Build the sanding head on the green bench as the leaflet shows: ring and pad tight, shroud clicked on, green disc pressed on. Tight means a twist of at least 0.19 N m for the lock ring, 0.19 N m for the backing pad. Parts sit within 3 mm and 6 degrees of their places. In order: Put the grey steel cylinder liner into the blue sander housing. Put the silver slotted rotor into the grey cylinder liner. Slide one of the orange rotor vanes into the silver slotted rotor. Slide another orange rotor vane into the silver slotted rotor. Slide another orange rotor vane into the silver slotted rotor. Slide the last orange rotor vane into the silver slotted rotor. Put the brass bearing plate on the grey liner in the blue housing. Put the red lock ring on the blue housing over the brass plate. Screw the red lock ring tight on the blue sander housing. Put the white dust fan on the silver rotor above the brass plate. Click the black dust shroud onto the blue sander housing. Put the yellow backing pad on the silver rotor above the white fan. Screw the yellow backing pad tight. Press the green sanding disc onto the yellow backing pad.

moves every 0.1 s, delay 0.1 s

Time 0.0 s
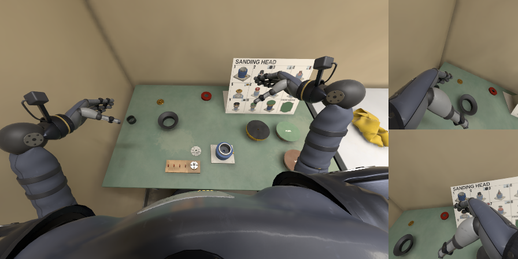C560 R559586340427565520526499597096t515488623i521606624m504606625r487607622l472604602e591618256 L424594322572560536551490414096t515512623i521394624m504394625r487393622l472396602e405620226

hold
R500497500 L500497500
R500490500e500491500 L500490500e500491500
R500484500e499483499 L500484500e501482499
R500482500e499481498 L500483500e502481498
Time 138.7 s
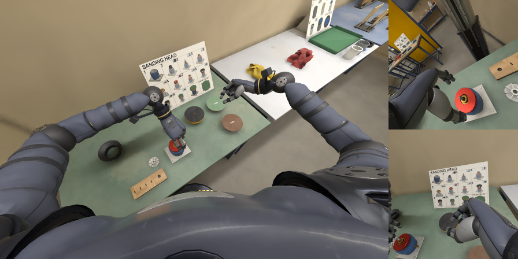C560 R533609350432568472462500592005t516533625i516562625m507544575r490540566l479539560e618586274 L476634310501600500435500576080t515501625i524406626m506406626r490460566l478461560e397583288

hold
hold
Li499499500
Lt500502500i498497500m499511498
Lt499506500i495493500m498529487
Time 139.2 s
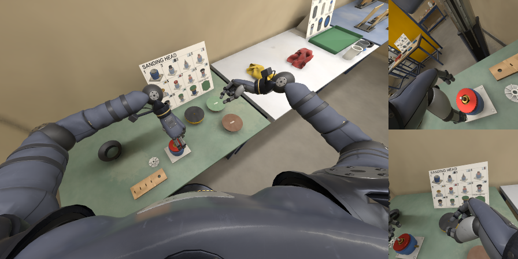C561 R533609350432568472462500592005t516533625i516562625m507544575r490540566l479539560e618586274 L476633310501600500435500576081t515501625i524405626m506406626r490460566l478461560e397583289

Lt499509499i493491499m499545466
Lt500508498i494492498m501536458
Lm501519467
hold
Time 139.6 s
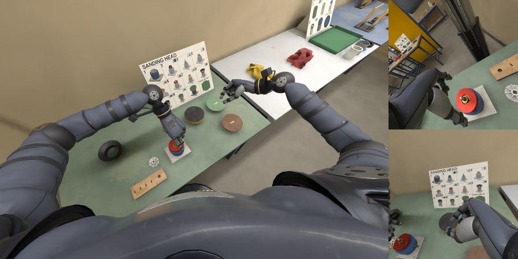C561 R533609350432568472462500592005t516533625i516562625m507544575r490540566l479539560e618586274 L476633310501600500435500576071t515510624i516395624m505453587r490460566l478461560e397583289

Lt500502500i499500500m500502493
Lm500501495
hold
hold
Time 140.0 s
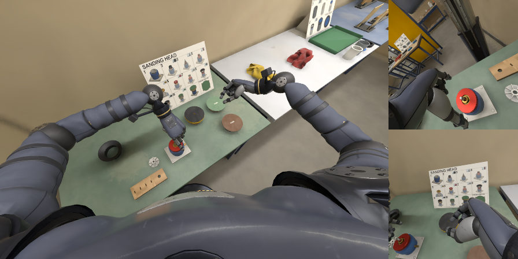C561 R533609350432568472462500592005t516533625i516562625m507544575r490540566l479539560e618586274 L476633310501600500435500576072t515513623i515394624m506456575r490460566l478461560e397583289

L499491499499499501500t500488502i500506502
L497484499498496501500t500483502i500511502
L493490498496491500500t500485501i500512501
L488501497494486500500t500490500i500511500
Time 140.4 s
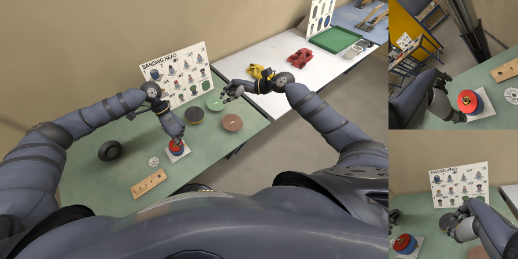C561 R533609350432568472462500592005t516533625i516562625m507544575r490540566l479539560e618586274 L475629309500600498432501573055t515499625i515403626m506457574r490460566l478461560e396581289

L485507497493483500500t500497499i500510499
L485508497492483500500t500495500i500504500
L486508497493483500500t500496500i500505500e484500484
L487508497493483501500t500495500i500504500
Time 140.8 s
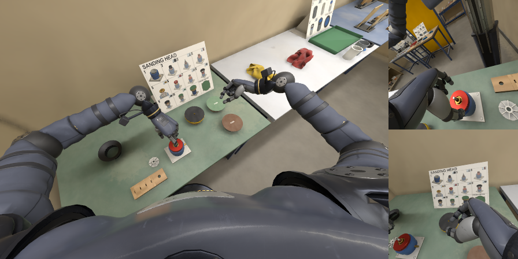C560 R533609350432568472462500592005t516533625i516562625m507544575r490540566l479539560e618586274 L469631308501599487416508553042t515492624i515413625m506457574r490460566l478461560e390583282

L487508497492483501500t501489500i501512500m501500498r500500498l501500498
L486508497493483500500t500498500i500503500m501500500r500500501l501500500
L485508497493483500500t500502500i500498500r500500501
L486508496493484500500m500500501l500500501
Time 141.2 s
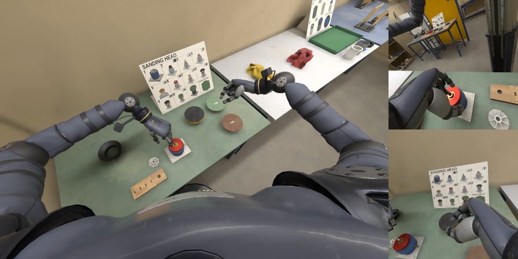C561 R533609350432568472462500592005t516533625i516562625m507544575r490540566l479539560e618586274 L463635306505597477405512529032t515485625i516421625m507457573r490460565l479461559e383583275

L486508497493484500500
L486508497493483500500
L486508496492483500500
L486507496492483501500
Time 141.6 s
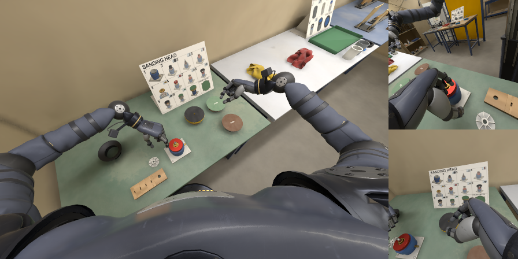C561 R533609350432568472462500592005t516533625i516562625m507544575r490540566l479539560e618586274 L457638305512594468401513502038t515489624i515417625m507457574r490460566l479461560e377583266

L486508496493483501500
L486508496493484500500
L485508497493484500500
L485508497493483501500e490492483
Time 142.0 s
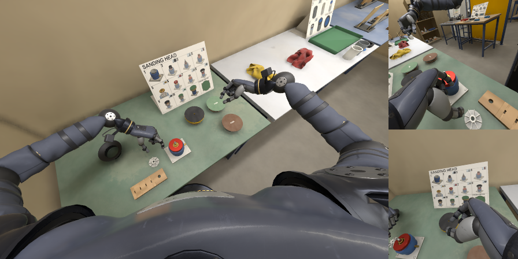C560 R533609350432568472462500592005t516533625i516562625m507544575r490540566l479539560e618587274 L451642303520590462404511476038t515489624i515417625m507457574r490460566l479461560e373582258

L486508496493483501500e490491483
L486508496493483500500e491493483
L485508496493483500500
L486509495493484500500
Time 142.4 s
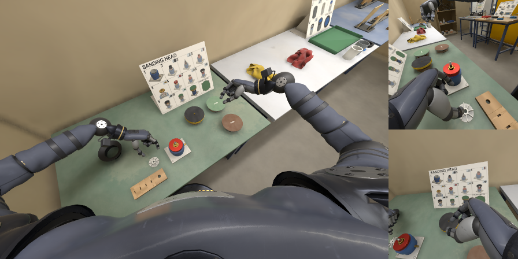C560 R533610350432568472462500592005t516533625i516562625m507544575r490540566l479539560e618586274 L445645301530586459413506450038t515489624i515417625m507457574r490460566l479461560e369579251

L488510496493485500500
L490513496494486501500
L495518496497492501500
L500522496499498500500
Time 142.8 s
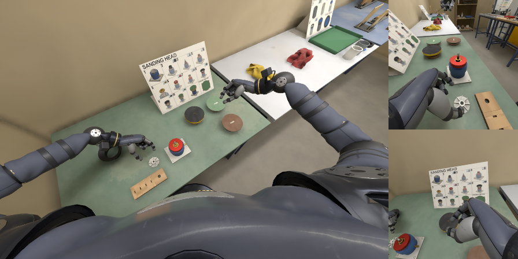C560 R533609350432568472462500592005t516533625i516562625m507544575r490540566l479539560e618586274 L441650300538582458426500433038t515489624i515417625m507457574r490460566l479461560e366577245

L503519497
L502513498
L501507498
hold
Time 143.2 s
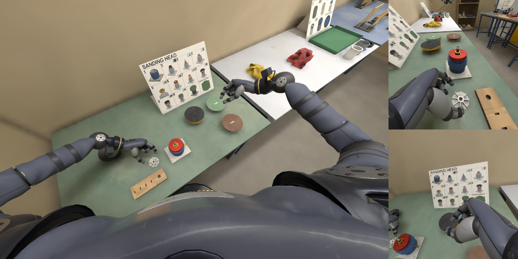C561 R533609350432568472462500592005t516533625i516562625m507544575r490540566l479539560e618586274 L441657298539582458426500433038t515489624i515417625m507457574r490460566l479461560e368581244

hold
hold
L502505499500502500500
L504511497500504500500
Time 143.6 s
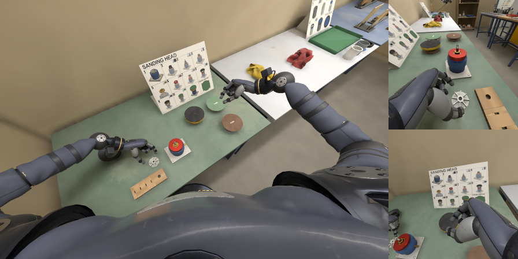C560 R533609350432568472462500592005t516533625i516562625m507544575r490540566l479539560e618586274 L441658298538582458426500433038t515489624i515417625m507457574r490460566l479461560e368582245

L505513496
L504513496500502500500
L504512496
L503509497t500495500i500504500
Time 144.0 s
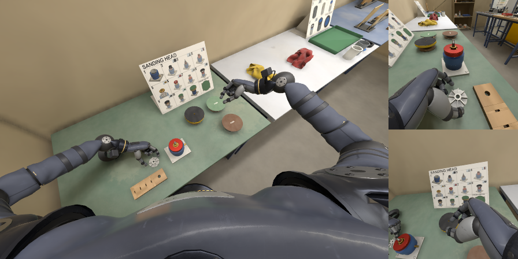C561 R533609350432568472462500592005t516533625i516562625m507544575r490540566l479539560e618586274 L443663296537582456423500436038t515489624i515417625m507457574r490460566l479461560e370585246

L502507498t500494500i500505500
L502505498
Lt500496500i500505500
Lt500497500i500505500
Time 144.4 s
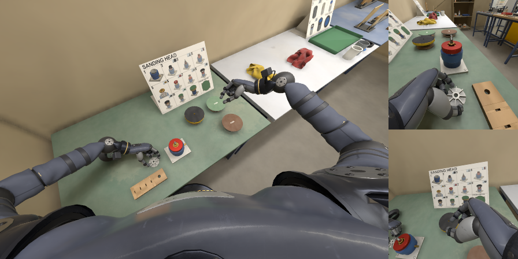C561 R533609350432568472462500592005t516533625i516562625m507544575r490540566l479539560e618586274 L444666295537582456423500436030t515484625i515422625m507457574r490460566l479461560e371587246

Lt500497500i500505500
Lt500496500i500505500
Lt500496500i500505500
Lt500496500i500505500
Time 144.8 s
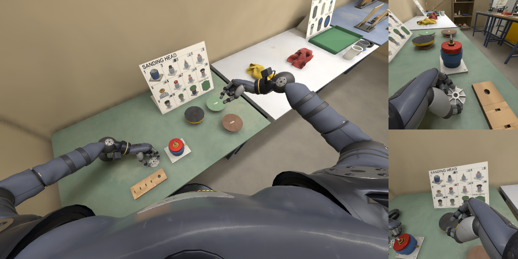C560 R533609350432568472462500592005t516533625i516562625m507544575r490540566l479539560e618586274 L444666295537582456423500436023t515480625i515428625m507457574r490460566l479461560e371587246

Lt500495500i500505500
Lt500499500i500502500
Lt500493498i500508498m500500499r500500499l500500499
Lt501486497i502514496m500500497r500500497l500500497
Lt501481496i502518495l501500497
Lt501481496m500500497r500500497
L500498500m500500497r500500497l501499497
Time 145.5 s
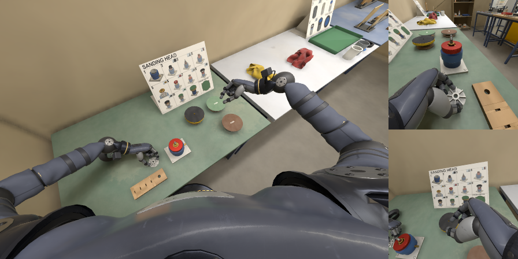C561 R533609350432568472462500592005t516533625i516562625m507544575r490540566l479539560e618586274 L444666295537582456423500436021t515479625i516430626m507456572r490460564l479461557e371587246

L500487500m500500497
L501476500m500500497r500500497l500500498e492485500
L504469503m500500497r500500497l500500498
L508466508
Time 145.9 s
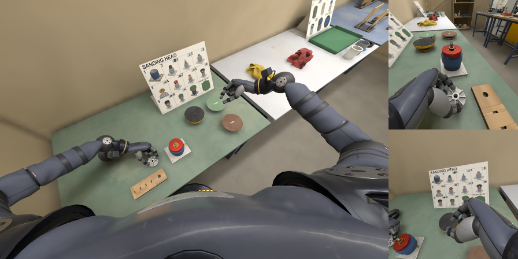C561 R533609350432568472462500592005t516533625i516562625m507544575r490540566l479539560e618586274 L444661295537582456423500436021t515479625i515430626m507456568r490460561l479460555e369584246

L516466515500499500500m500500497r500499498l500499498
L524468523500498500500
L530469527500498500500
L531470529500498500500m500499498r499499499l500499499
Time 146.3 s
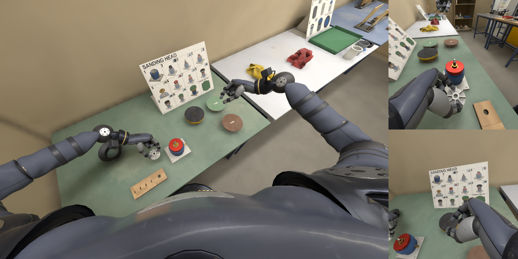C560 R533609350432568472462500592005t516533625i516562625m507544575r490540566l479539560e618587274 L451646302537582457424500435021t515479625i515430626m507456565r490459558l479460552e369580250

L530472528
L527475525500498500500e511497529
L522481520r500499499
L516489514
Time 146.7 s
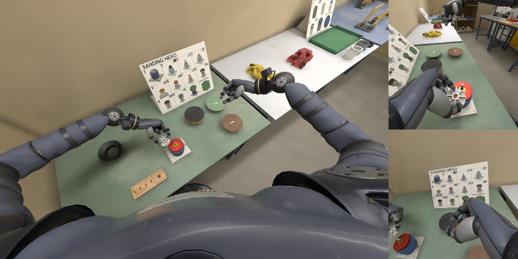C561 R533610350432568472462500592005t516533625i516562625m507544575r490540566l479539560e618586274 L464634313538582457426500433022t515479625i515430626m507455563r490459557l478459552e374580262

L508501507500499499500
L502508503
L500507500
hold
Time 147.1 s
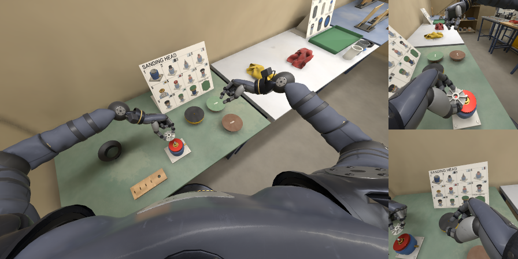C561 R533609350432568472462500592005t516533625i516562625m507544575r490540566l479539560e618586274 L469633318539582458426500432022t515479625i515430626m507455563r490458556l478459551e376581267

hold
hold
L508502492
L515505485
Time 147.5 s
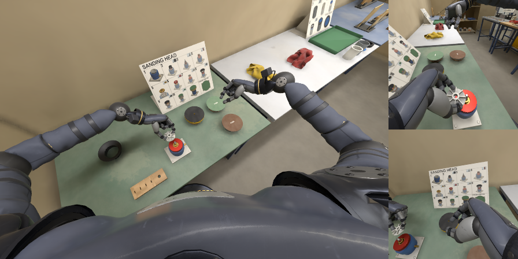C561 R533609350432568472462500592005t516533625i516562625m507544575r490540566l479539560e618586274 L469634317539582458427500432022t515479625i515430626m507455563r490458556l478459551e377582267

L516505484
L512504488
L506505494
L502507498
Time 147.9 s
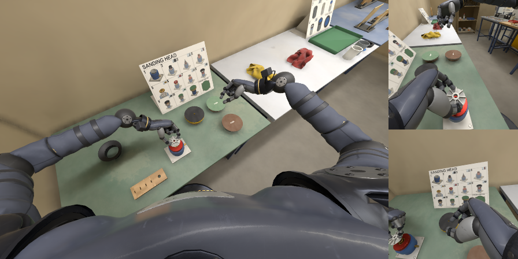C560 R533609350432568472462500592005t516533625i516562625m507544575r490540566l479539560e618587274 L475636311539582458426500432022t515479625i515430626m507455563r490458556l478459551e377583266

L500508500
L499508500
L500508500
L500509500
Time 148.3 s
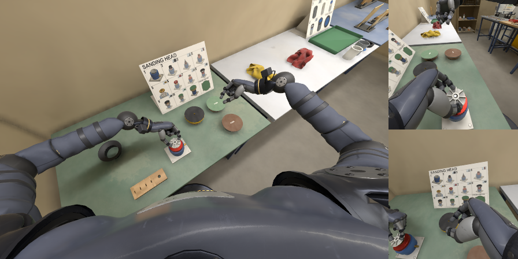C561 R533609350432568472462500592005t516533625i516562625m507544575r490540566l479539560e618586274 L475640311539582458427500432022t515479625i515430626m507455563r490458556l478459551e378585266

L500509500
L500507500
hold
hold
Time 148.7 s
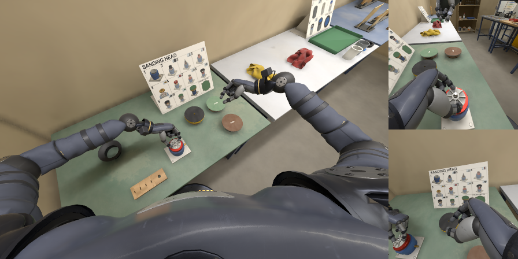C561 R533609350432568472462500592005t516533625i516562625m507544575r490540566l479539560e618587274 L475643311539582458427500432022t515479625i515430626m507455563r490458556l478459551e379586266

Lr500499499
L500500500t501488497i502510497m500500503r500500501l500500501
Lt500501499i500497499m500502507r500501504l501502503
Lt500509500i500488500m500500508r500501506l501502507
Lt500511500i500486500m500500506r500501505
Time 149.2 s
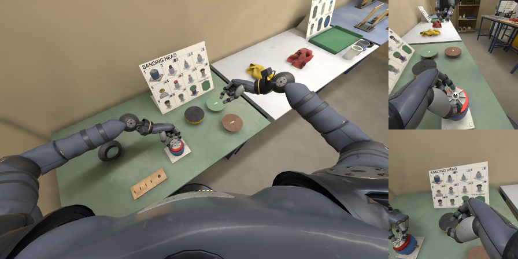C561 R533609350432568472462500592005t516533625i516562625m507544575r490540566l479539560e618586274 L475643311539582458426500432022t515479624i515429625m507457568r490459559l479460553e379586266

Lt500510500i500489500m499500505
Lt500504500i500496500r500500502l500500502
Lm500500502r500500502
Li500501500r500500502
L500499499r500500502
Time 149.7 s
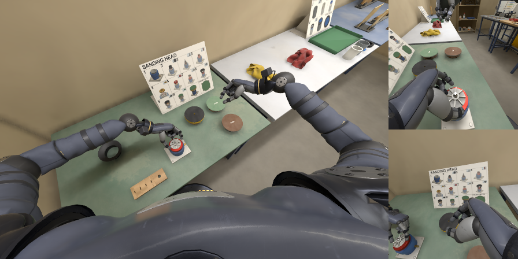C561 R533609350432568472462500592005t516533625i516562625m507544575r490540566l479539560e618586274 L475643311539582458427500432039t515490624i515416625m506457574r490459564l479461559e379586266

L500495499
L500489500r500501501
L500484501
L500481500
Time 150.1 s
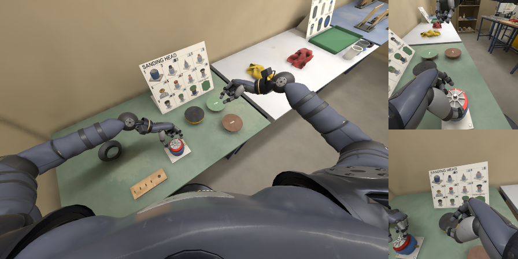C560 R533609350432568472462500592005t516533625i516562625m507544575r490540566l479539560e618586274 L475640311539582458427500432039t515490624i515417625m506456574r490460566l479461559e378586266

L500483500
L500487500
L500493500
L500498500
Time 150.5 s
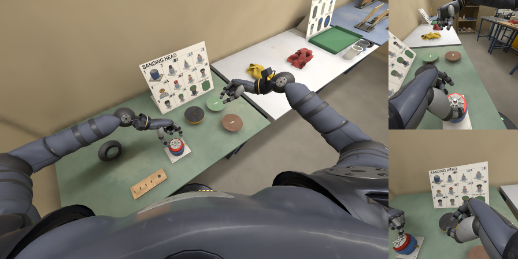C560 R533609350432568472462500592005t516533625i516562625m507544575r490540566l479539560e618586274 L475633311539582458427500432039t515490624i515417625m506456574r490460566l479461559e377583266

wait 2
Lt500501500i500497500m500500501
Lt500512500i500485498m499496513r500500506l500501502
Lt498528496i503469491m498475534r498492527l501502514
Lt499538487i505461484m497435537r494456547l497481540
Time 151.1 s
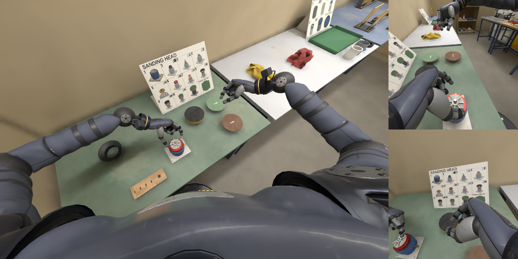C560 R533609350432568472462500592005t516533625i516562625m507544575r490540566l479539560e618586274 L475633311539582458427500432050t515496625i515407624m506455582r490460570l479461561e377583266

Lt500534483i505472487m499422520r494420535l492438539
Lt500520485i503483489m500443501r498421510l488416510
Lt501508492m500475494r504456494l493437487
Li501497497m500490495r504483492l499473483
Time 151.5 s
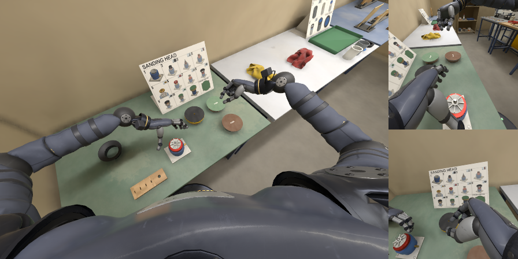C561 R533609350432568472462500592005t516533625i516562625m507544575r490540566l479539560e618586274 L475633311539582458426500432096t514535608i521372608m504377611r485380611l469392599e377583266

Lm500494497r502492496l501492491
L495500499501501501500t500496505i500505505m500502504r501501502l502500501
L487502499502503501500t500496504m500503504r500504504
L476504499504506502500t500496504m500505504l501501502e491492492
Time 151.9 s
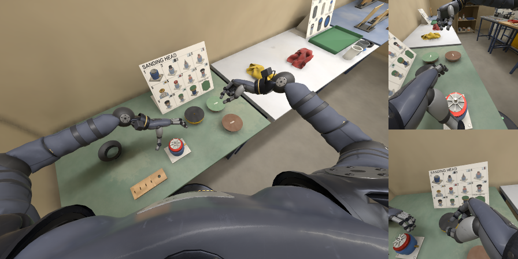C561 R533609350432568472462500592005t516533625i516562625m507544575r490540566l479539560e618586274 L474633311538583458426501433096t515534609i521373609m504372611r488373608l470379587e376582266

L465506498507509503500t500498501i500501500m500501500l501501501
L457507497509511503500t500495503i500502501m500502501
L452508496509512503500t500499501i500500501m501500500
L451508496509513504500t500497501i500503502m500502501
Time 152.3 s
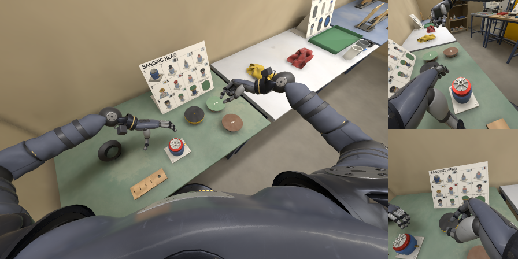C561 R533609350432568472462500592005t516533625i516562625m507544575r490540566l479539560e618586274 L457636310529588463417504445096t515529613i521376612m504376613r488376610l471382591e372579260

L451509496509513504500t500502499i500501501m500501501
L450509497510513504500t500499501i500502501m500501500
L450509497510513504500t500494504i500504502m500501501e492488486
L451509497509513504500t500501500i500499500m500500501
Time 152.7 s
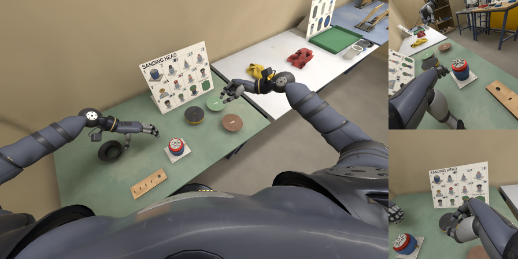C561 R533609350432568472462500592005t516533625i516562625m507544575r490540566l479539560e618586274 L435640310518594473408507462096t515529613i521378613m504377614r488376610l472382591e367575251

L450509496509513504500i500499500
L450509496510513504500t500504498i500498499
L451509496510513504500
L454508496509512504500
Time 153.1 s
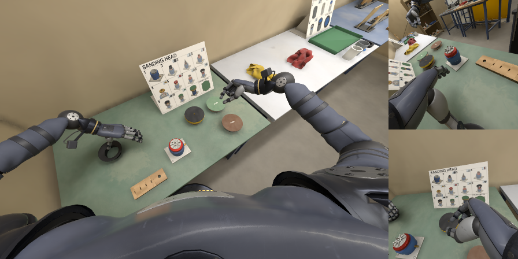C561 R533610350432568472462500592005t516533625i516562625m507544575r490540566l479539560e618587274 L413644309508598484402506482096t515530613i521378613m504377615r488376610l471382591e364571246

L457508497508511504500
L463507497507509504500
L468506498506508503500
L474507498505507502500
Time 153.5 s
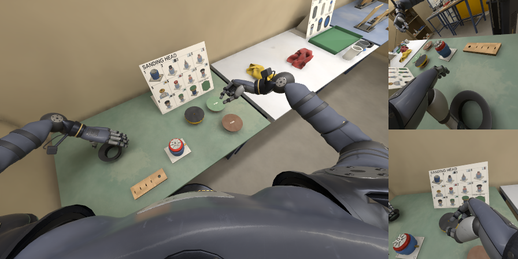C561 R533610350432568472462500592005t516533625i516562625m507544575r490540566l479539560e618587274 L395648308502600495400502498096t515530613i521377613m504377615r488376610l471382591e363569242

L482510498503505502500
L489512499502503501500e501502503
L495512500501501501500e501502504
L499509501
